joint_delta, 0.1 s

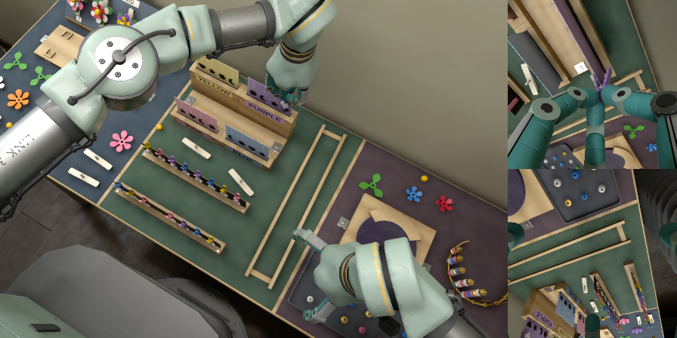R joints 79 59 -75 136 -125 106 94, 365 -219 199, 6 17 -98, -62 78 9, 135, tips 0 -76 146, 65 37 147, -65 38 146. L joints 95 -6 -111 35 -100 98 11, 640 4 183, 0 1 -100, 100 3 0, 3, tips 0 18 144, 4 1 145, -6 1 144. Torso joints 409. Base. Camera 224 -139 897, 32 16 -93, 51 -86 3

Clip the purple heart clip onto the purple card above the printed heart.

R500500500500500500500501t500500500i500500500m500500500 L503508502518499496511522t500478488i469515472m530514474 B500500500
